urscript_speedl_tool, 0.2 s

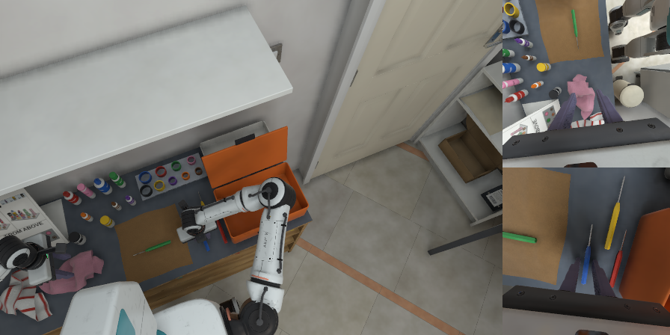R -191 1266 267, 0 100 0, 91 0 41, 28. L -581 1063 135, 0 100 0, 37 0 -93, 50. Base. Camera 1281, 0 91 40, 100 1 0

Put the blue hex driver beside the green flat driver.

speedl(in_tool([0.000, 0.000, 0.000, 0.00, 0.00, 0.00]), a=5) # right
rq_move(206) # right
speedl(in_tool([0.000, 0.000, 0.000, 0.00, 0.00, 0.00]), a=5) # left
rq_move(156) # left
set_base([0.000, 0.000, 0.00])
